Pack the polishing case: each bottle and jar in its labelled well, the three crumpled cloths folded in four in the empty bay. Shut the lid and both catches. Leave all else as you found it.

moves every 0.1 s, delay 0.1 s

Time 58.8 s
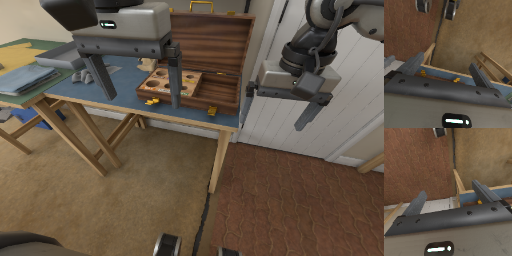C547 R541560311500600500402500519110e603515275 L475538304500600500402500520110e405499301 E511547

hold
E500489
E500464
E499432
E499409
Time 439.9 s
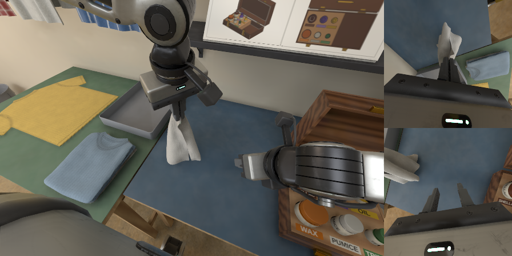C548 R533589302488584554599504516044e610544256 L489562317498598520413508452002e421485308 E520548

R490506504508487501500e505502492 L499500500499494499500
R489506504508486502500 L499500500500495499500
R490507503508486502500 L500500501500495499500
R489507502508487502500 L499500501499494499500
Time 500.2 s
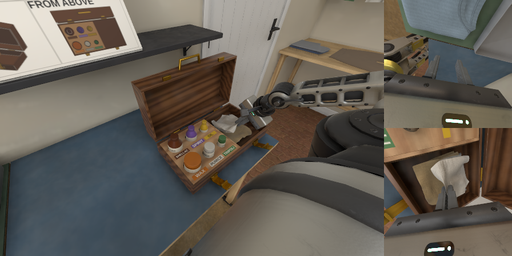C545 R545607365468587538445450567003e606524298 L388578219526594521436500577039e402535142 E460545

R502505497500500500500
R502505497
R502504497
R502504497
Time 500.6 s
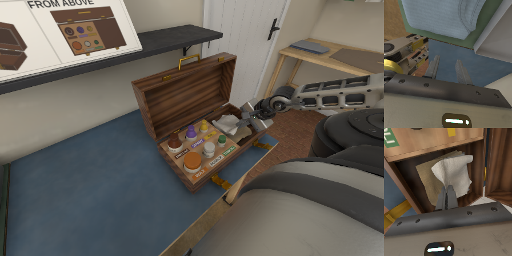C545 R546609364468587539445450567003e606524298 L388578219526594521436500577039e402535142 E460545

R502505497
R502505497
R502505498
R502504498
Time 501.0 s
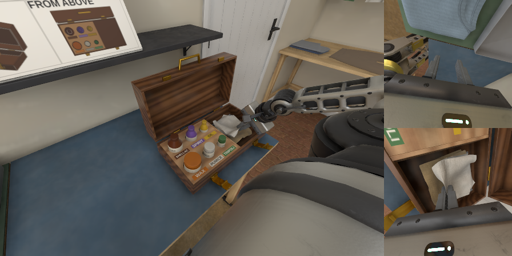C545 R547611362468587539445450567003e606524298 L388578219526594521436500577039e402535142 E460545

R502504497
R502505497
R502505498
hold
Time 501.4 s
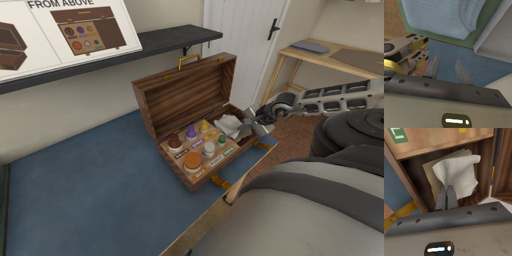C545 R548613361468587539445450567003e606524298 L388578219526594521436500577039e402535142 E460545

hold
R500500499500500500508
R500499499
R501497499500500500518
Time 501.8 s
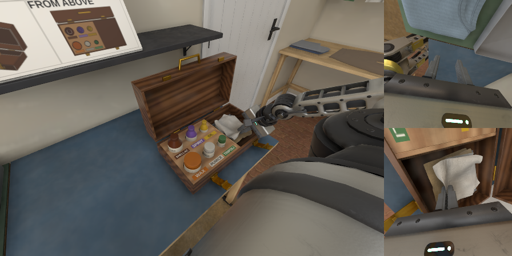C545 R548614361468587539445450567005e606524298 L388578219526594521436500577039e402535142 E460545

R502494497
R503492495500499499500
R505490494
R506488494500500500504e505496486
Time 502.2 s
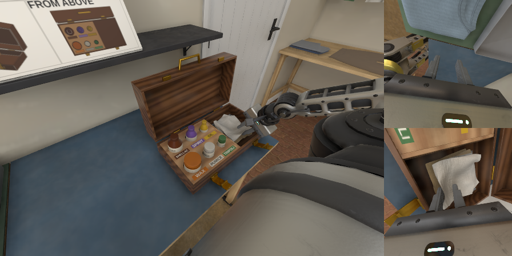C545 R549611360468587538445450567023e607522296 L388578219526594521436500577039e402535142 E460545

R504485494499500500500e506496484
R503482495499500499500
R501477498497500497500
R499472500494500495500
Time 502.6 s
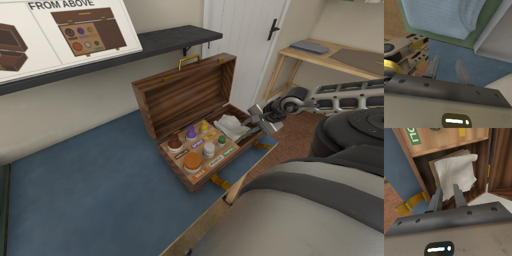C545 R551605357469587538444451567027e609521290 L388579219526594521436500577039e402535142 E460545

R498469501493500495500
R498469502494500495503
R498475502495500496500
R498483501496500497500
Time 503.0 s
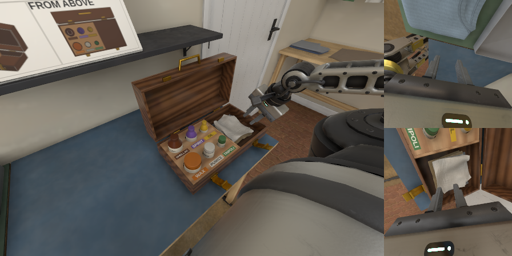C545 R550592358476592530441462571030e609519289 L388578219526594521436500577039e402535142 E460545

R499491501
hold
hold
hold
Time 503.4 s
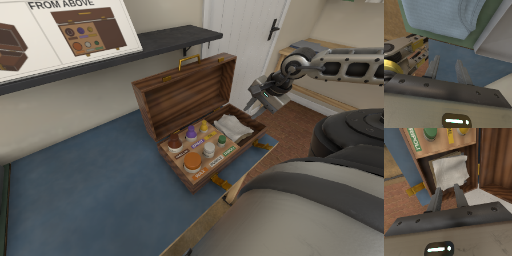C545 R550587358478594526440466572030e608519291 L388578219526594521436500577039e402535142 E460545

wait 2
R499500500
R498500502 B498500500
R497500503 B496500500
R497500504 B494500500
R496500506 B492500500
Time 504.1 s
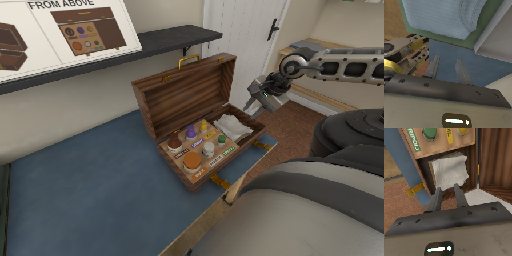C545 R549587358478594526440466572030e608519291 L388578219526594521436500577039e403535142 E460545

R494500508 B491500500
R493499508 B489500500
R492500509 B488500500
R492500510 B487500500
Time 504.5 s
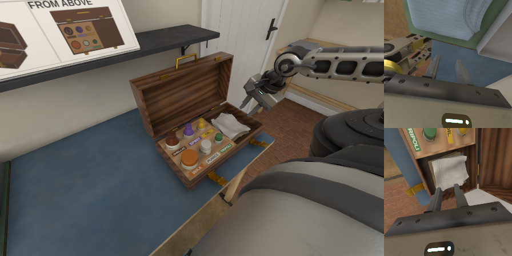C545 R547587362478594526440466572030e607520295 L388578219526594521436500577039e403535142 E460545

R491500511 B486500500
R490500512 B485500500
R490500512 B484500500
R490500512 B484500499
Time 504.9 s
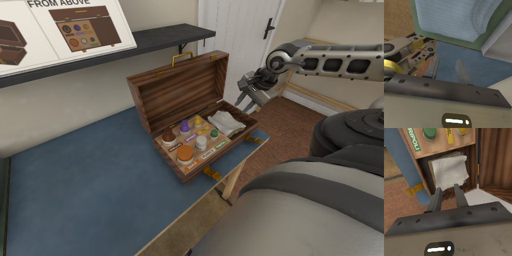C545 R543587366478594527440466572030e604522301 L388578219526594521436500577039e403535142 E460545

R490500512 B484500499
R490500512 B484500500
R491500511 B485500500
R492500510 B486500500
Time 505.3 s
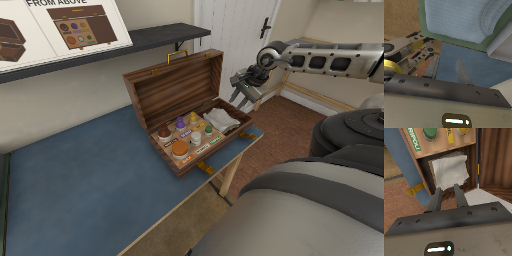C545 R538587372478594526440466572030e601524307 L388578219526594521436500577039e403535142 E460545

R491500510 B487500500
R492500509 B488500500
R494500508 B489500500
R494500507 B491500500
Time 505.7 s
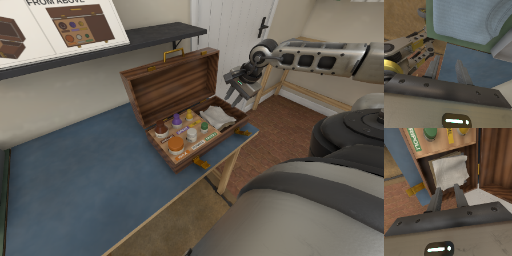C545 R534587376478594527440466572030e598526312 L388578219526594521436500577039e402535142 E460545

R495500506 B493500500
R496500504 B495500500
R498500503 B496500500
hold
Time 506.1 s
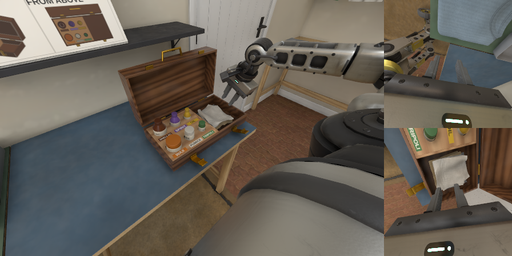C545 R532587378478594526440466572030e596527315 L388578219526594521436500577039e403535142 E460545

hold
hold
R497495501
R493489502500500501500
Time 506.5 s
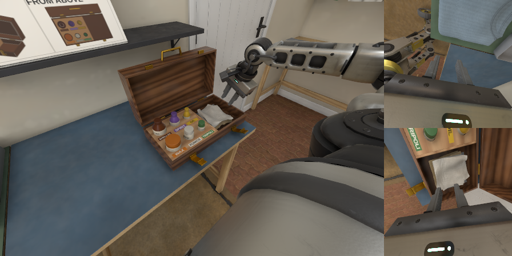C545 R532587379478594527440466572030e596527315 L388578219526594521436500577039e403535142 E460545

R487481505501500502500
R481473507501499503500
R477465508501499503500
R474461509502499503500
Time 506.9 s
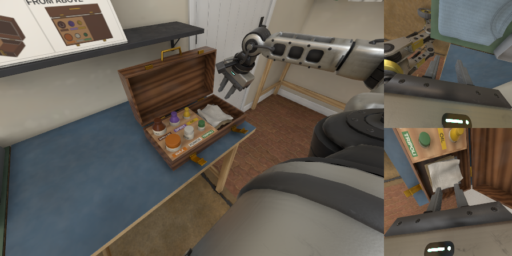C545 R527579381475593527441463572030e594528317 L388578219526594521436500577039e402535142 E460545

R473460510502499504500
R472461510502500504500
R472464511502500503500
R471466512502499503500
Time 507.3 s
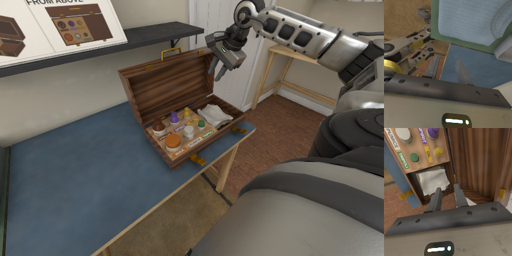C545 R515562385470591529442458570030e586530325 L388578219526594521436500577039e402535142 E460545

R470470513502499503500
R469473514502500503500
R468475515502500503500e470493516 Le500501500
R468476515503499503500
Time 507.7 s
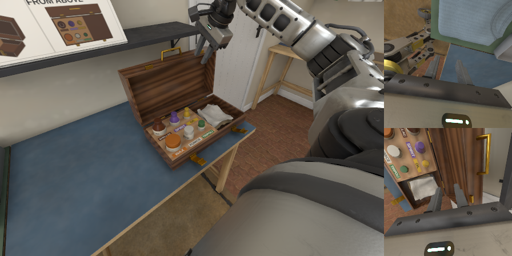C545 R502548391466589531443454568030e573530334 L388578219526594521436500577039e402535142 E460545

R469477515503499503500
R470479514502500503500
R473485513502500503500
R478493512
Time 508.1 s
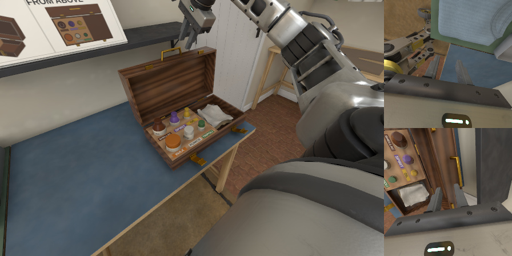C545 R488538397462586534445450567030e559526340 L388578219526594521436500577039e402536142 E460545

R484503510501500501500
R488510509501500501500
R492514507
R493514506
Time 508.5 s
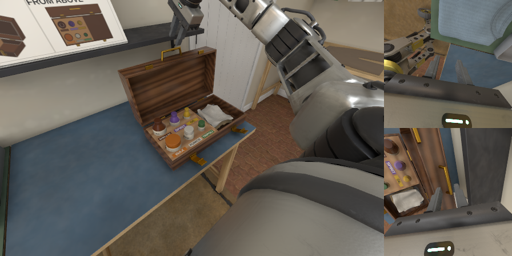C545 R480538402460585535446447566030e551525341 L388579219526594521436500577039e403536142 E460545

R495510504
R497506503
hold
hold
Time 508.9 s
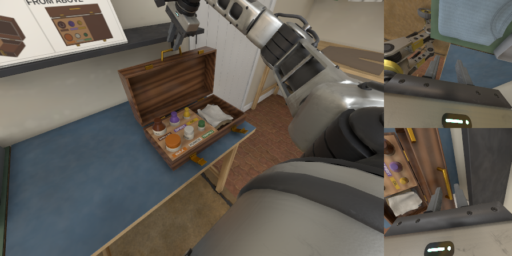C545 R478543403460585535446447566030e550527342 L388579219526594521436500577039e403536142 E460545

hold
R499502500500500500497
R498504501500500500495
R497507503
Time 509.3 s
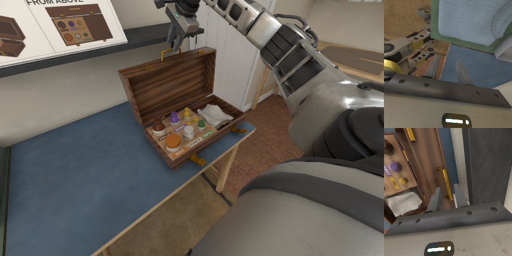C545 R478544404460585535446447566030e550527342 L388579219526594521436500577039e402536142 E460545

R496509504
R495511504
R495510504
R496508503500500500497
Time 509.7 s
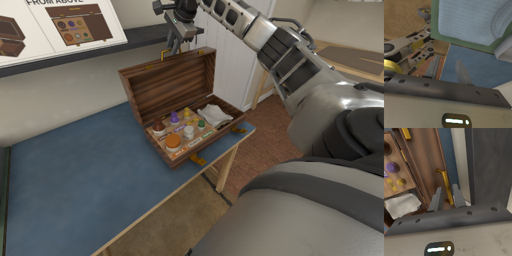C545 R476548405460585535446447566025e548528342 L388579219526594521436500577039e402536142 E460545

R498505502
R499503501
hold
hold
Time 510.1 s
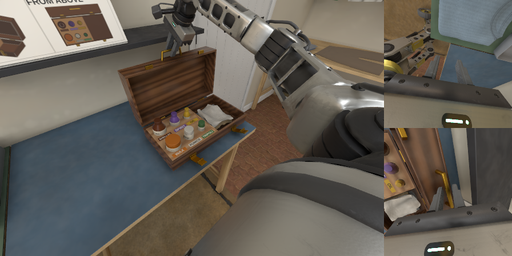C545 R475550406460585535446447566022e547529342 L388579219526594521436500577039e402536142 E460545

hold
R500499500500500501494
hold
R500500500500500500494
hold
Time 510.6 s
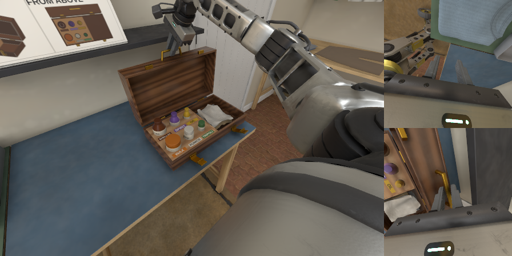C545 R475550406459584535446447566010e547529342 L388579219526594521436500577039e402536142 E460545

R500500500500500500497
hold
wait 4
R502500498
R504499495
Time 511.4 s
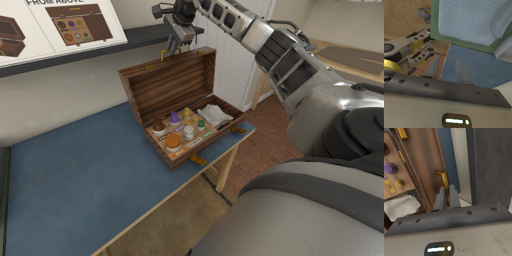C545 R475550406459584535446447565010e547529342 L388579219526594521436500577039e403536142 E460545

R508499491500499500500
R511498488
R512499486499499500500
R512499486
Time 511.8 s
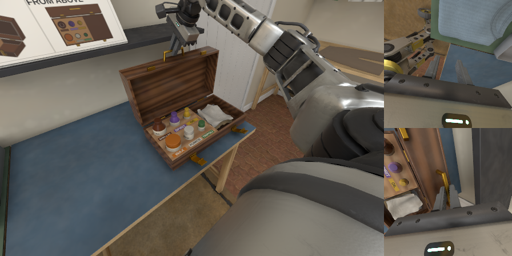C545 R478549402458584535446446565010e552530341 L388579219526594521436500577039e403536142 E460545

R513500486
R513501486499499500500
R513501486
R513502486
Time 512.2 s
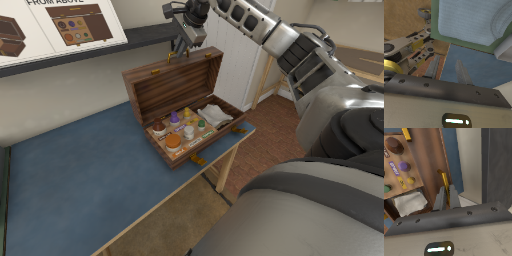C545 R483548396457584534446446565010e560531339 L388579219526594521436500577039e403536142 E460545

R513502486499500500500
R512503486499499501500
R512503487
R511503488
